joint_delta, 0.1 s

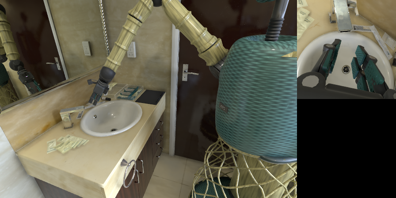R joints 141 15 -4 107 -98 -16 -85, 826 -427 179, 51 -27 -82, -32 -94 11, 36. Torso joints 635. Base. Camera 633 553 634, -15 -88 -45, -98 18 -4

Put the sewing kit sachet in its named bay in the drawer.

R471469541474560482497500 T502 B500500500
